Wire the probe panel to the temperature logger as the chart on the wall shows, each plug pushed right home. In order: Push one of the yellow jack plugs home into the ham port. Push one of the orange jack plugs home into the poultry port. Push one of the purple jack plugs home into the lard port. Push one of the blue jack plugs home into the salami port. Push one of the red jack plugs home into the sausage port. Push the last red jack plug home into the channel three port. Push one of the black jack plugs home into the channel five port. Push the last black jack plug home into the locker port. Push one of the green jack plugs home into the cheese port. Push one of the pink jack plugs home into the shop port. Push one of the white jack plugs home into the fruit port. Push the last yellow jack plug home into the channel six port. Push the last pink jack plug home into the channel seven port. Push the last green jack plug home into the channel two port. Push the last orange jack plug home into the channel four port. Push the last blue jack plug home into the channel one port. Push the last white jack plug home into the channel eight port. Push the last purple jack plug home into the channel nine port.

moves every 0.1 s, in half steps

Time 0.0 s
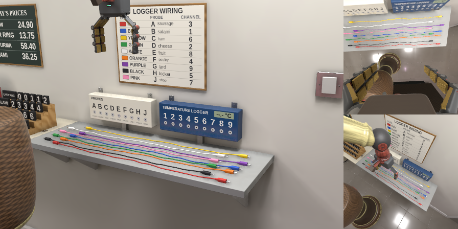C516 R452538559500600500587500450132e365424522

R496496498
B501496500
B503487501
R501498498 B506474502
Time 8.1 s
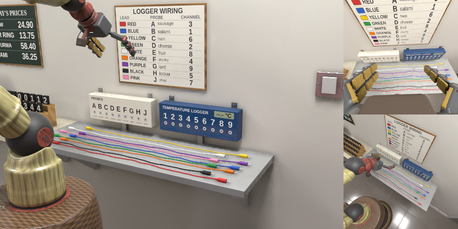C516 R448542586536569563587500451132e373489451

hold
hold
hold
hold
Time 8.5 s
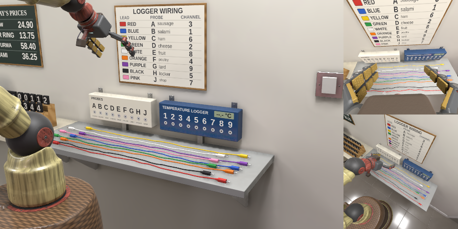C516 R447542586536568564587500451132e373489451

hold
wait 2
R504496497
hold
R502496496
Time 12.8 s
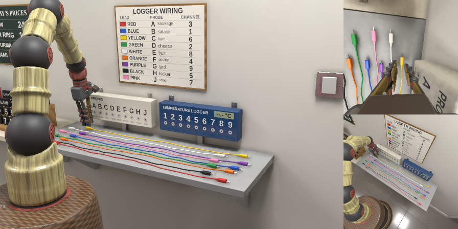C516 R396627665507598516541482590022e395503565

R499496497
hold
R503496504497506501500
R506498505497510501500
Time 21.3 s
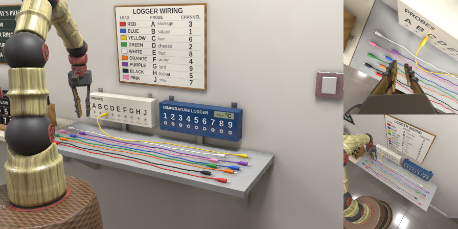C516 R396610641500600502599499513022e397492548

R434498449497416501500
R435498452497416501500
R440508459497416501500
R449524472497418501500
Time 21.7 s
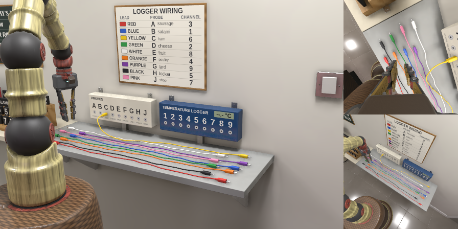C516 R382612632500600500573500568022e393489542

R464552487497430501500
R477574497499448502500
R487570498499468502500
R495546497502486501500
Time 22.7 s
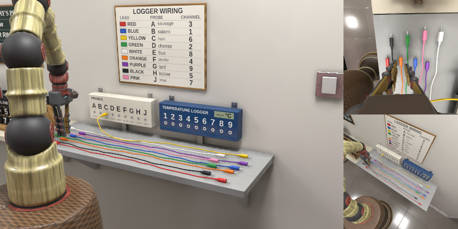C516 R378628631500600499546501589022e390494549

hold
R501504498
R501514498
R501522498
R501522498
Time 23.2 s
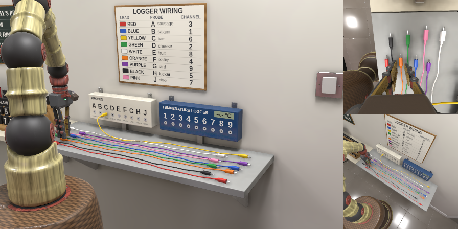C516 R378630631500600499546501589022e390496551

R501516498
R501508498
hold
hold
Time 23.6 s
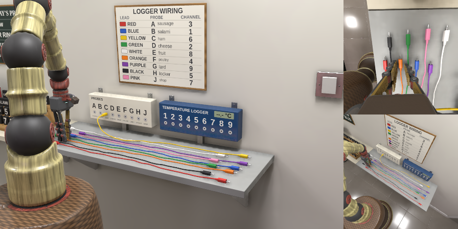C516 R378634632500600499546501589022e389497552

R502496496500502500478
hold
R501498498
Re496496512
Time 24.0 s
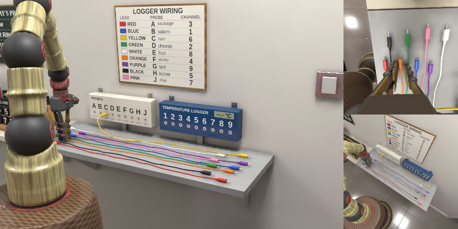C516 R378634632500600499547501588014e389497552

hold
hold
hold
hold
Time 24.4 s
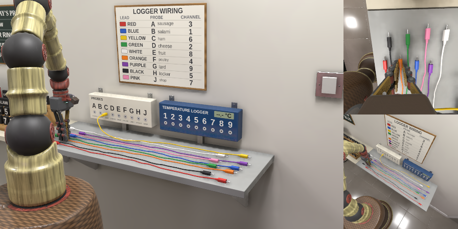C516 R378634632500600499547501588011e389497553

hold
hold
R502478496
R508456497502506501500
R526424502502520501500
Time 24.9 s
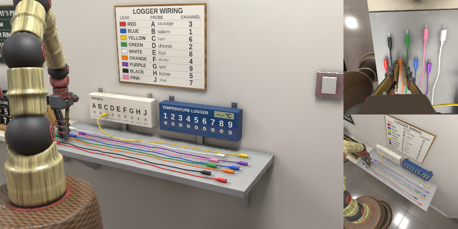C516 R378630632500600500548500588011e390495550

R547406504500536500500
R572408507500556500500
R591428510498574499500
R604458512498582499500
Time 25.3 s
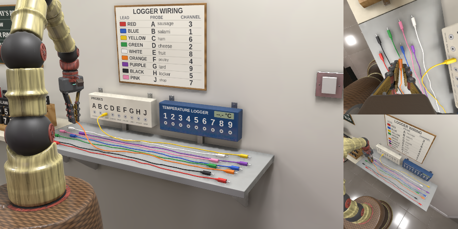C516 R392613633499600501577500563011e396489543

R606482513500584500500
R604496512501586498500
R604496512501586498500
R605500510501584498500
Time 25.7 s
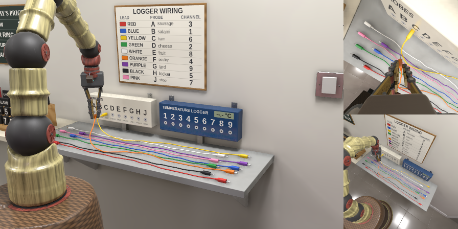C516 R411611636499600501599501514011e403490545

R603504509501580498500
R589512514501568498500
R571522515501552498500
R545518513501532498500
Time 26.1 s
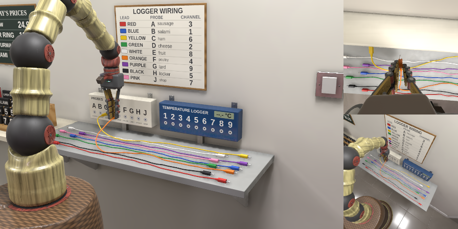C516 R431613639499600501592501462011e411493550

R522508509501516498500
R507498504
hold
R500498496
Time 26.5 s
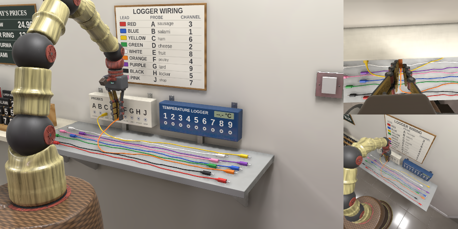C516 R436615642500600502587501452011e412494551

hold
hold
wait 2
R503496504
R506498510
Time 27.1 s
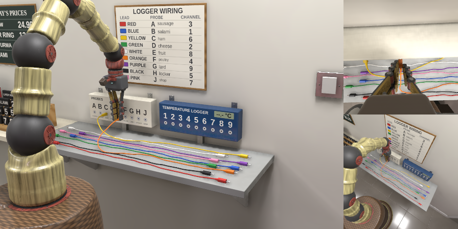C516 R436615642500600502588501452011e412495552

R508498511
R507496508
R506494505
R504496506
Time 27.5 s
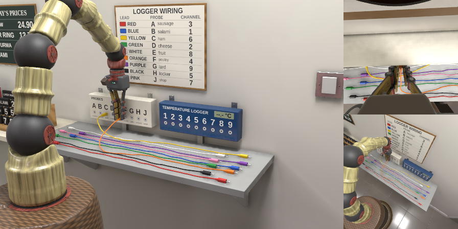C516 R437616644500600501588500452011e413496554

hold
R503496504
hold
hold
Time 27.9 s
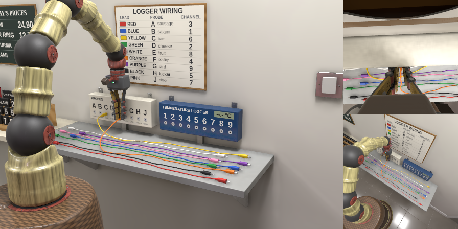C516 R437616644500600501588500452011e413496554

R505494507
R508494511
R510492516
R513492520
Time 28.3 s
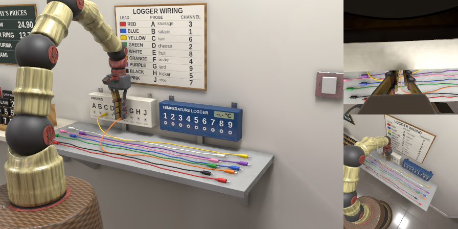C516 R438615645500600500588500452011e414497556

R514492521
R510492516
R510492516
hold
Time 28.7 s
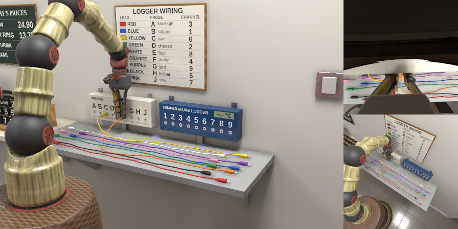C516 R438615646499600499588500452011e414499558

hold
R505494507
R502496501506500496511
R501496498506500496500
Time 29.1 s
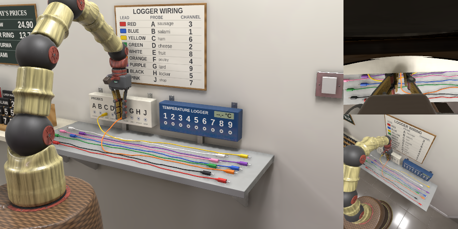C516 R438615646500600500588500452011e414498557

hold
hold
hold
hold
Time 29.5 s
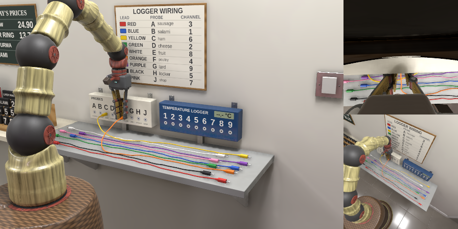C516 R438615647501600501588500452019e414497556

hold
hold
hold
hold
hold
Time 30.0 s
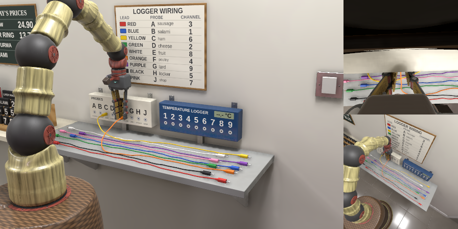C516 R438615646501600502588500452022e413497555

R496486494500498500500
R488476487500494500500
R468470475500480500500
R444474465500464500500
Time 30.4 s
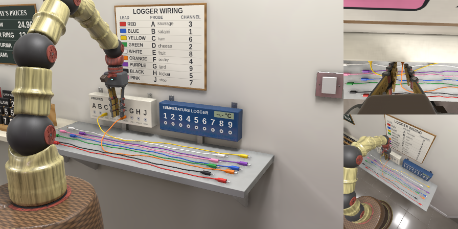C516 R434611643501600502592500461022e412494552

R424482469500442500500
R416492480500428500500
R413498495497420501500
R416498503497416501500
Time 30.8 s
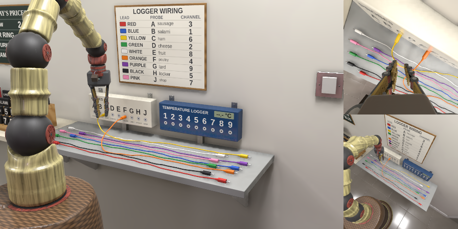C516 R416610640501600501599499512022e405491547

R420498507499416502500
R422498508499416502500
R427508517499418502500
R436524530499420502500
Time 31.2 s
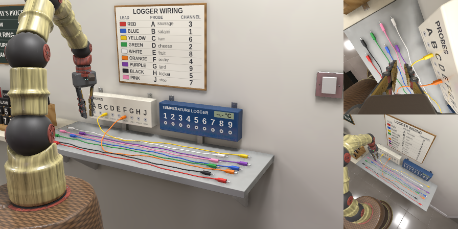C516 R400612643500600500574500567022e399492550

R451554536499432502500
R468574533499448502500
R484570519502468501500
R495546506502486501500
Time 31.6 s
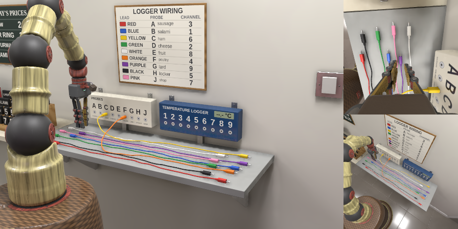C516 R393626650500600499548501588022e396500561

R499520497502496501500
hold
hold
hold
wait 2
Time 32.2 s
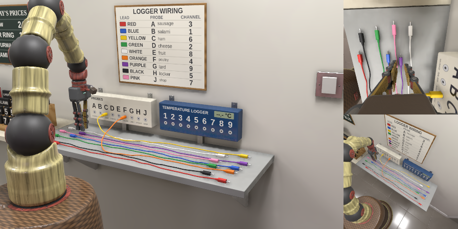C516 R393628650500600499548501588022e396501562

hold
R502504496
R502514496
R502522496
R501522498
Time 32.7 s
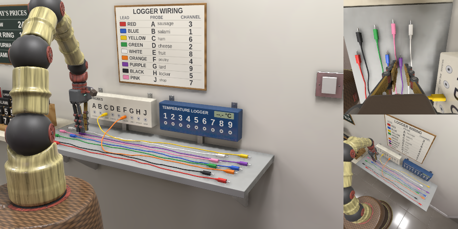C516 R393630650500600499548501588022e396502563

R501516498
R501508498
hold
R502498496
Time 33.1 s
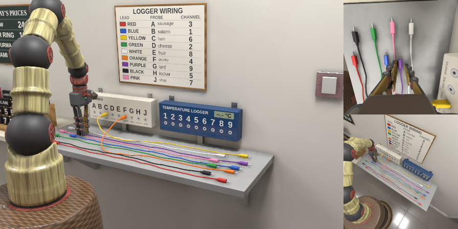C516 R393634650500600499548501588022e396504564

R502498496500500500478
hold
hold
hold
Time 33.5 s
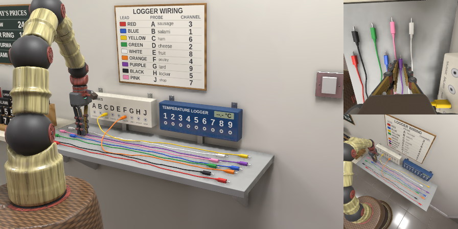C516 R393634650500600499548501588012e396504564

hold
hold
hold
hold
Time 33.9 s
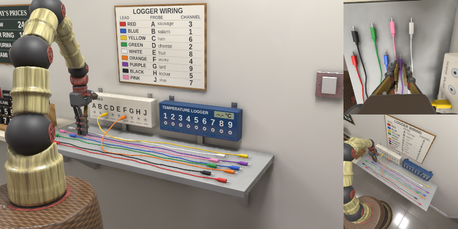C516 R393634650500600499548501588011e396504564

hold
hold
R502478496502502501500
R506458496502506501500
R520424492500518500500
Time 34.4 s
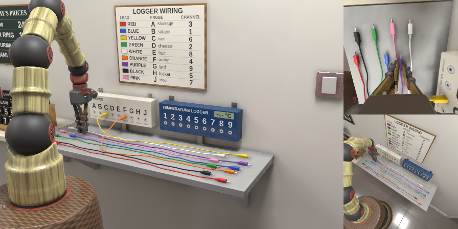C516 R394630650499600500549500587011e396502562

R537408485500534500500
R559406480500552500500
R573426474500568500500
R583456472498576499500
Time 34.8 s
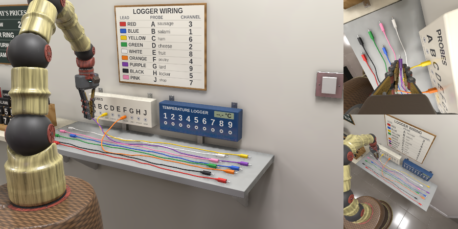C516 R405613646499600501576500565011e401494553

R585482473498578499500
R583496472500576500500
R583496472501576498500
R584496471501578498500
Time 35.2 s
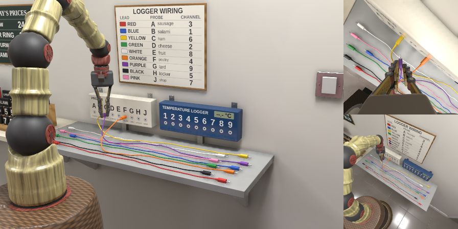C516 R422611641499600501599501514011e407492549

R582496470501576498500
R577500471500570500500
R567502478498562499500
R550514489499544497500
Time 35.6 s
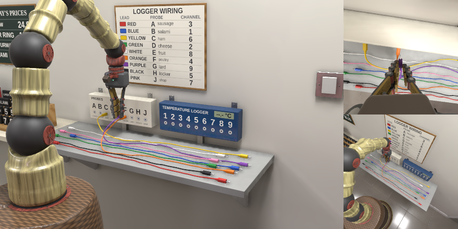C516 R437611636499600502595501468011e413492546

R534522499501526498500
R518518504501512498500
R509506504
hold
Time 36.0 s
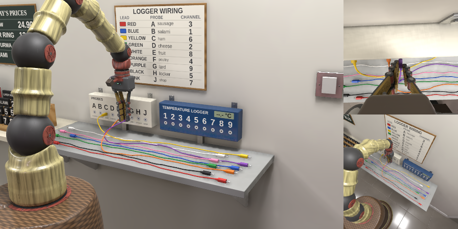C516 R443615637501600501588500452011e415494549

hold
hold
hold
hold
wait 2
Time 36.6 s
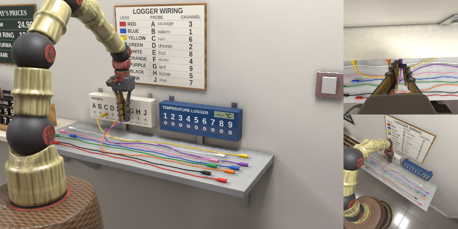C516 R443615637501600502588500452011e415494549

R501496503
R503496508
R506496510
R507496508
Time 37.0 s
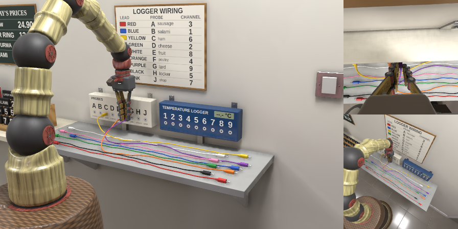C516 R444615639501600502588500452011e415495550

R506496505
R504496504
R503496504
hold
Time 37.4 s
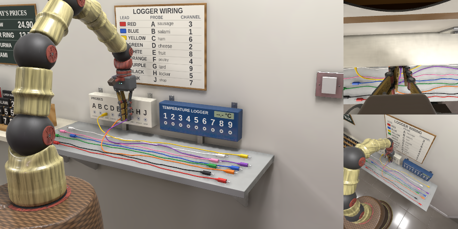C516 R445615639501600501588500452011e416495551

hold
hold
R505494507
R509494513
R512492517
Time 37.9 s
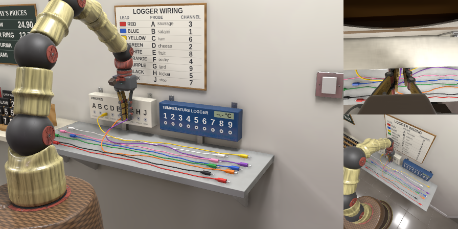C516 R445615640501600501588500452011e416496553

R512492517
R513492520
R512492517
hold
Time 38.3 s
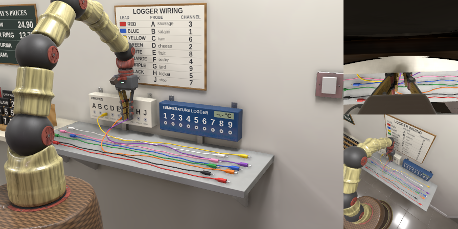C516 R446615642500600499588500452011e417497555

hold
R505494507
R502496501505500498511
R500496500
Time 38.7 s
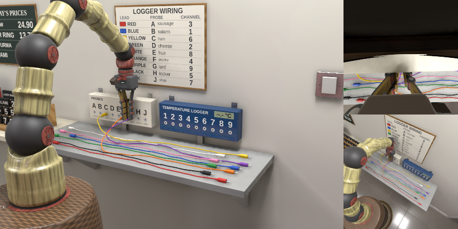C516 R446615642500600500588500452011e417497554

hold
hold
hold
hold
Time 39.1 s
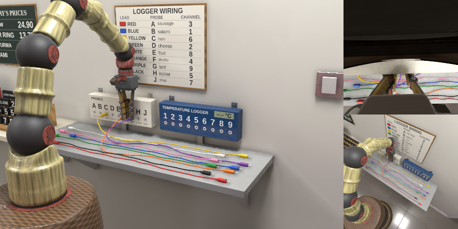C516 R446615643501600501588500452022e417497554

R501494494
hold
hold
hold
R496486494
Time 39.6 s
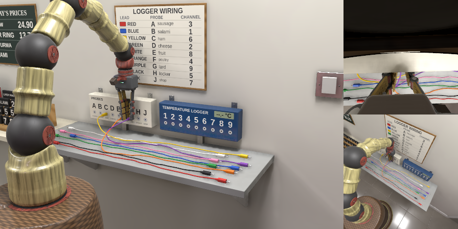C516 R446615642501600501588500452022e416496553

R487476487500494500500
R460470473502480501500
R429474462500464500500
R404482463500444500500
